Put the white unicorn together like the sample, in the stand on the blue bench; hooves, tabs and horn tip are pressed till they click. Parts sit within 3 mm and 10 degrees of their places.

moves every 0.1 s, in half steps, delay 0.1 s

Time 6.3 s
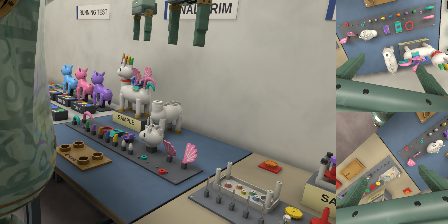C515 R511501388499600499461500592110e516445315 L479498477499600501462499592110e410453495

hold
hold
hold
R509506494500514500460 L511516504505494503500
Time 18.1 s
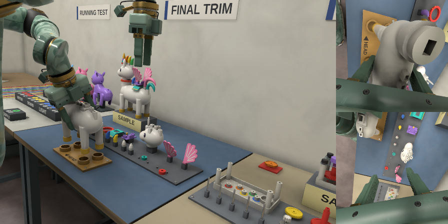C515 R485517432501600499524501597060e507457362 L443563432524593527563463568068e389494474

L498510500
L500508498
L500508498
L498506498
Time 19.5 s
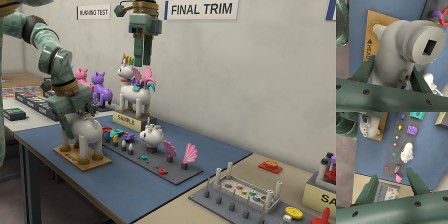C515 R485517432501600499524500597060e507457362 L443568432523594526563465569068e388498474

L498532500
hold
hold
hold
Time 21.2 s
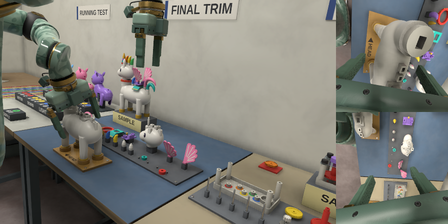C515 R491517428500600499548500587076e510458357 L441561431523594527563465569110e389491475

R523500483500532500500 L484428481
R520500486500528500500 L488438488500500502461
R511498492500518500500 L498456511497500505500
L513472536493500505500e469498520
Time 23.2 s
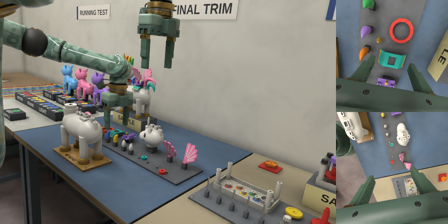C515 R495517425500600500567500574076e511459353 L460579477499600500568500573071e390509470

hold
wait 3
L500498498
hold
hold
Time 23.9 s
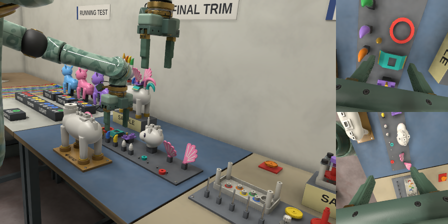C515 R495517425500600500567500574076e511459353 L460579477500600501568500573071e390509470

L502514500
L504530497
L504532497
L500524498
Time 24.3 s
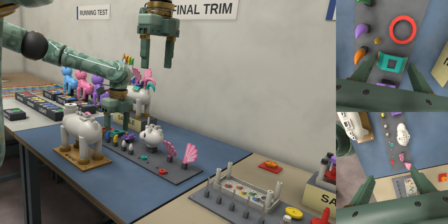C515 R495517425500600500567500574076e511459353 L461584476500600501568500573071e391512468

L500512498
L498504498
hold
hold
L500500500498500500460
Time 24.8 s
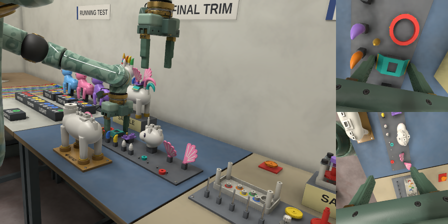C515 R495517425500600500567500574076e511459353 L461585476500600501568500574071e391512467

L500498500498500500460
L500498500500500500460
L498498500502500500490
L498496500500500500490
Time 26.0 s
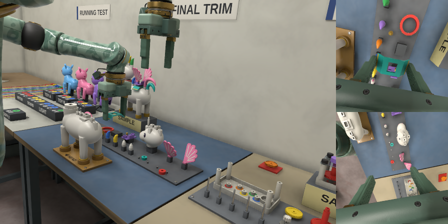C515 R495517425500600500567500574076e511459353 L457561463500600501568499573064e386500475

L477440415
L477446411
L477458405
L477472401
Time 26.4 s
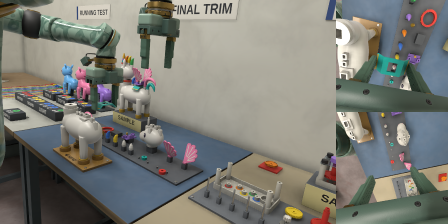C515 R495517425500600500567500574076e511459353 L452550444500600502568499573064e387491476

L476492405
L480506416
L487520441
L492526467
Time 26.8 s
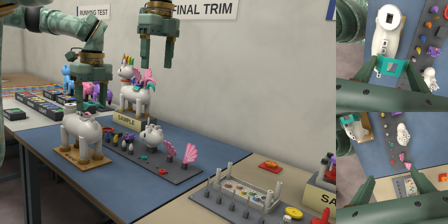C515 R495517425500600500567500574076e511459353 L448551428500600502568499573064e392489472

L495518487
L497506496
hold
hold
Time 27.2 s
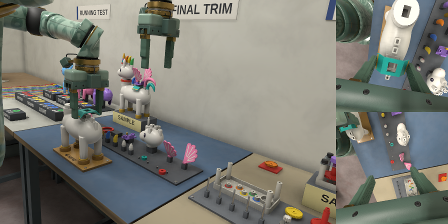C515 R495517425500600500567500574076e511459353 L447554426500600501568499573064e393491472

L500502500
L500508500
L500514498
L498516498502500500500
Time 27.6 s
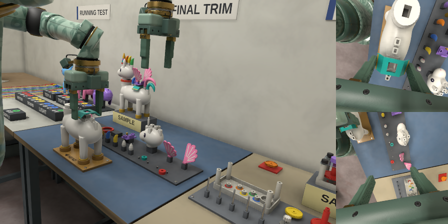C515 R495517425500600500567500574076e511459353 L447556426499600501568500573064e393492472

L498510500
hold
hold
L500502498
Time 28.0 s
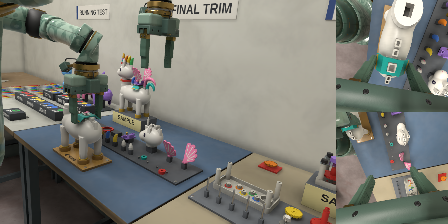C515 R495517425500600500567500574076e511459353 L447557426500600502568499573064e393493472

L500506498
hold
L500500500500500500514
hold
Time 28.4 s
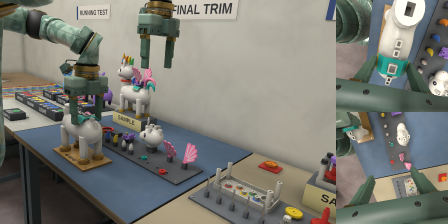C515 R495517425500600500567500574076e511459353 L447558426500600502568499573064e393493471

hold
hold
L500496500
L500480500
L503462504500500500482
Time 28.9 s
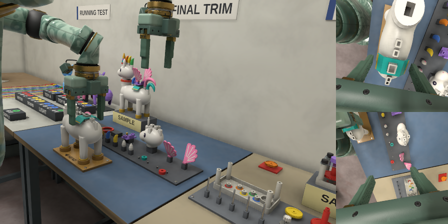C515 R495517425500600500567500574076e511459353 L447557426499600502568499573078e393492472

L514458522
L526466542
L540482561
L549492572
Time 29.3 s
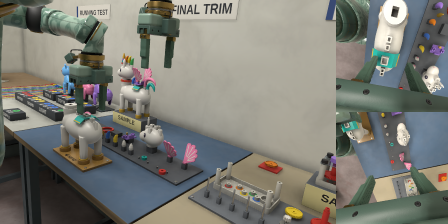C515 R495517425500600500567500574076e511459353 L453549434499600502568499573060e393488472

L541504565
L533514553
L534532550
L537550554
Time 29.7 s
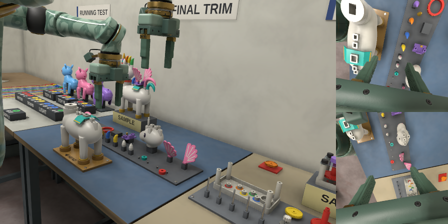C515 R495517425500600500567500574076e511459353 L461551446499600501568500573060e394492471

L538564558
L538568558
L537568554
L534566548
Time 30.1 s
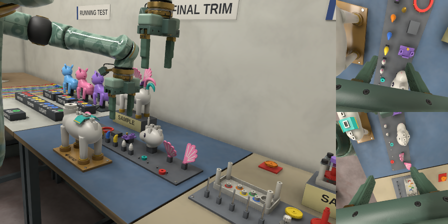C515 R495517425500600500567500574076e511459353 L471566459499600500568501573060e399502464

L521554533
L509540517
L505522505
hold
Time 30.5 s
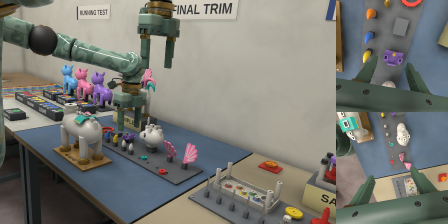C515 R495517425500600500567500574076e511459353 L474575464499600500568500573060e403507458

L500500500
hold
hold
hold
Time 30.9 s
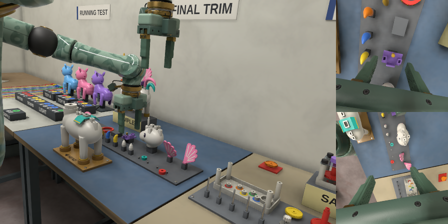C515 R495517425500600500567500574076e511459353 L474575464500600501568500573060e403507458

L500516500
L500532500
L500534498
L500526498
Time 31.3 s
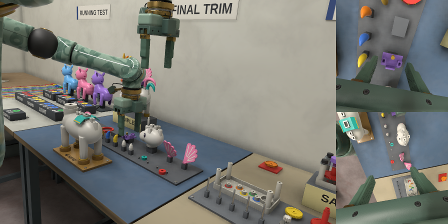C515 R495517425500600500567500574076e511459353 L474581464500600501568500573060e404509455

L498514498
hold
L500498500
hold
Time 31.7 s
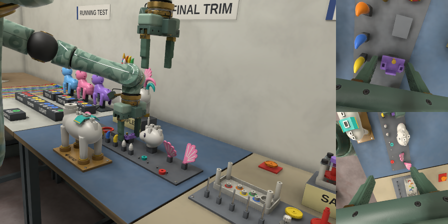C515 R495517425500600500567500574076e511459353 L474583464500600501568500573060e404510455

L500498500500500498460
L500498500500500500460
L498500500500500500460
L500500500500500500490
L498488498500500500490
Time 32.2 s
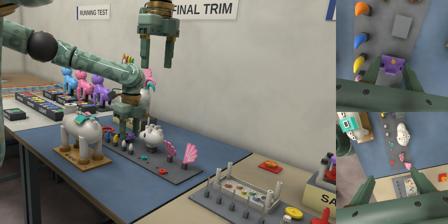C515 R495517425500600500567500574076e511459353 L474582464500600500568500573045e404510455

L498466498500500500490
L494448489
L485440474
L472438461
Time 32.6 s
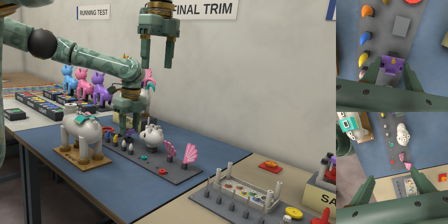C515 R495517425500600500567500574076e511459353 L473573462501600501568499573046e401506461

L463434448
L460434441
L458432439
L458434439e484450523
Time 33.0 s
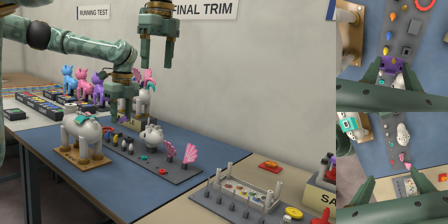C515 R495517425500600500567500574076e511459353 L465561451501600502568498573045e394499470

L462442442e491450516
L465456446
L465474448
L463486446
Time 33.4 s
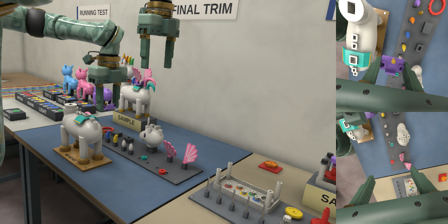C515 R495517425500600500567500574076e511459353 L457550440500600502568498573045e392490472

L460496439
L462498442
L471500457498500500500
L483500475
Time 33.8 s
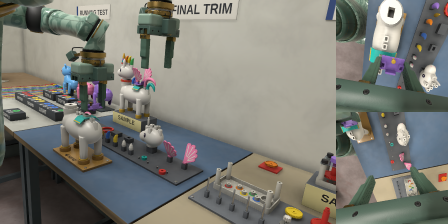C515 R495517425500600500567500574076e511459353 L449549428500600502568499573045e393488472

L492500491
hold
hold
hold
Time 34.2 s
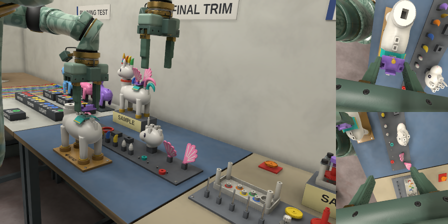C515 R495517425500600500567500574076e511459353 L447549426500600501568499573045e393488472

L502502498
L502506498
L500508498
L498510498
L498510498
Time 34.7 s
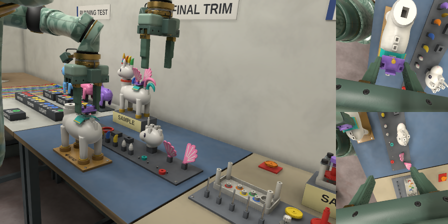C515 R495517425500600500567500574076e511459353 L447551426500600501568499573045e393489472

L500508500
hold
hold
hold
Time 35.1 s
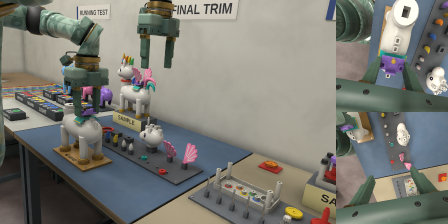C515 R495517425500600500567500574076e511459353 L447552426500600501568499573045e393490472

L500516500
L500528500
L500528500
L500528500
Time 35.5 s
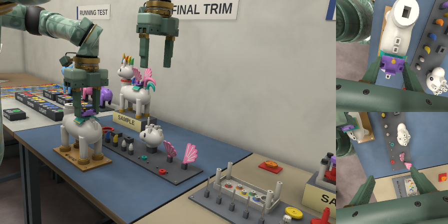C515 R495517424501600500567500574076e511459353 L447553426500600501568499573045e393491472

hold
hold
L500514500
L500502500
L500496500
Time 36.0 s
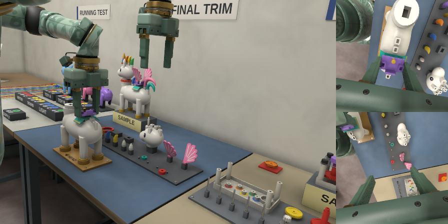C515 R495518425500600500567500574076e511459353 L447553426500600501568499573045e393490472

L500492500
hold
hold
L502492498500500500515
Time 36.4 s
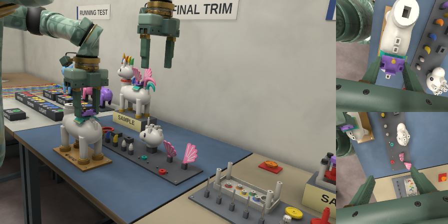C515 R495517425500600500567500574076e511459353 L447553426500600501568499573045e393490472

hold
hold
L498500500
L498498500
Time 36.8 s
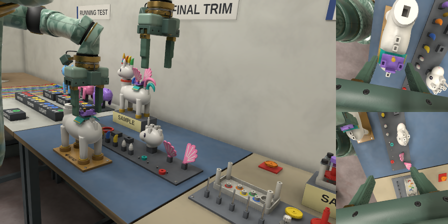C515 R495517425500600500567500574076e511459353 L448552426500600501568499573060e393489472

L498480500
L496460503500500500468
L488462523
L478474545
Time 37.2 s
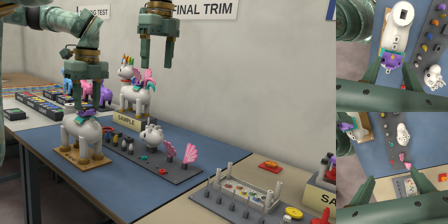C515 R495517424500600500567500574076e511459353 L446545429500600501568499573028e391485474

L467490570e442504538
L457502586e427516543
L455510592
L457512592
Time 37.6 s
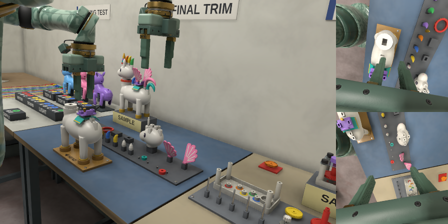C515 R495517425500600500567500574076e511459353 L437546448500600501568500573028e377487482

L457518592
L458526588
L457536586
L459540585
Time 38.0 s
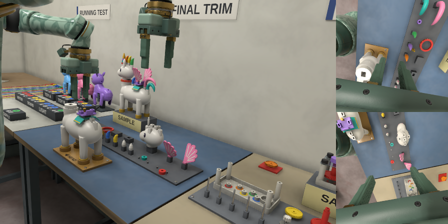C515 R495517425500600500567500574076e511459353 L429551464500600500568500573028e361492487

L459544583
L459544583
L461544583
L461544583
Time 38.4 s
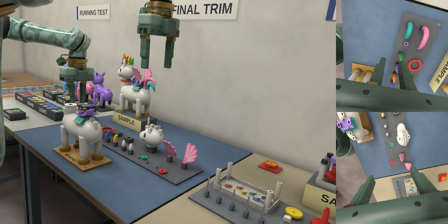C515 R495517425500600500567500574076e511459353 L420562485500600500568500573028e349498487

L464544576
L468542565
L478540545
L488534523
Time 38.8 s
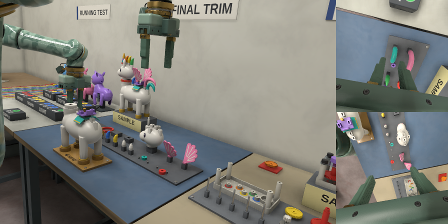C515 R495517425500600500567500574076e511459353 L414571498500600500568500573028e344503486

L495518507
hold
hold
hold
L500520500
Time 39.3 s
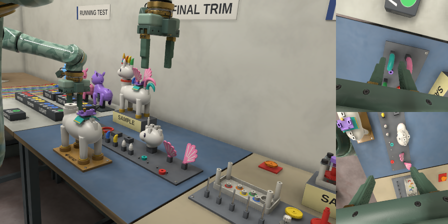C515 R495517425500600500567500574076e511459353 L414572498500600500568500573028e344504486

L502538498
L502540498
L500530498
L498516498
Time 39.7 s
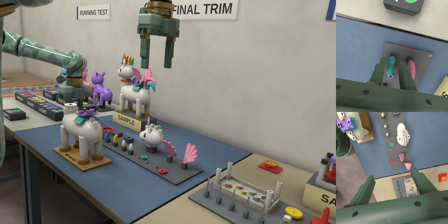C515 R495517425500600500567500574076e511459353 L414580498500600500568500574028e345508485

L500504498
hold
hold
L500498500500500500472
hold
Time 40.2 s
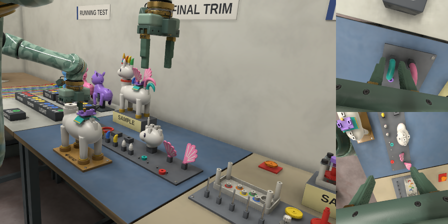C515 R495517425500600500567500574076e511459353 L414581498500600500568500574023e345508485

hold
hold
hold
L500500498500500500510
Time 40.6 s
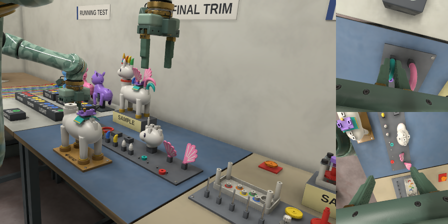C515 R495517425500600500567500574076e511459353 L414581498500600500568500574012e345508485

hold
L500498500500500500491
hold
hold
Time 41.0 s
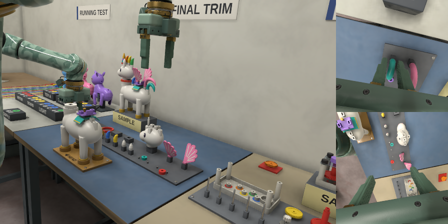C515 R495517425500600500567500574076e511459353 L415581498500600500568500574013e345508485

L500500500500500500497
hold
hold
L501476494500500500494
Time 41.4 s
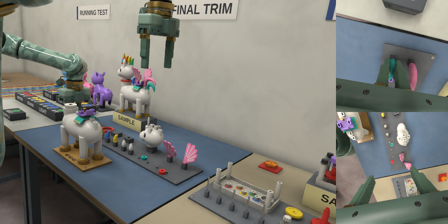C515 R495517425500600500567500574076e511459353 L415581498500600500568500574012e345508485

L507450484500500500494
L522438457500500498494
L536438432
L543442418
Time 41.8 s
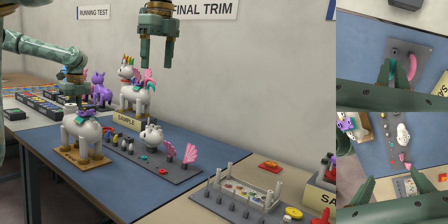C515 R495517425500600500567500574076e511459353 L418571492501600500568499573012e347503486

L544446412498500500500
L546448410498500498500
L546448412
L546448412498500498500
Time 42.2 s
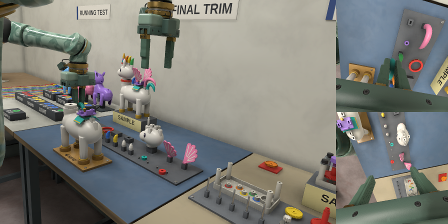C515 R495517425500600500567500574076e511459353 L427559473501600500568499573011e357497487

L544450412
L546450410
L546454410498500498500
L547466407
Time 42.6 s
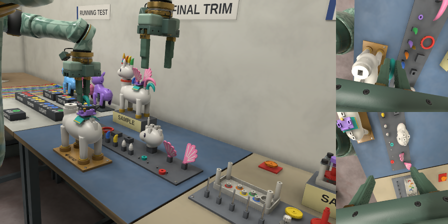C515 R495517425500600500567500574076e511459353 L437548454502600500568499573011e372490484

L549476405
L550484401498500498500
L550494403
L548506409
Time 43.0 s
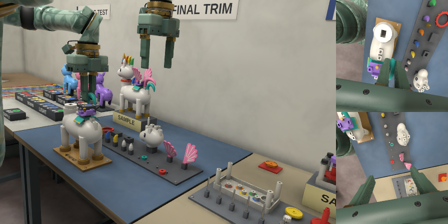C515 R495517425500600500567500574076e511459353 L447544433502600499568499574011e390486474

L540518423497500496500
L527528448
L513534471
L504522491
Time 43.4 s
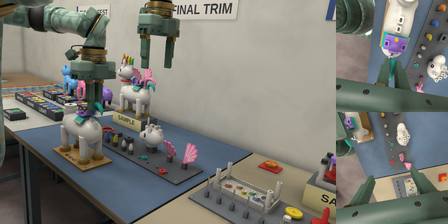C515 R495517425500600500567500574076e511459353 L455549419503600498568499574012e399489467

hold
hold
hold
L500504498
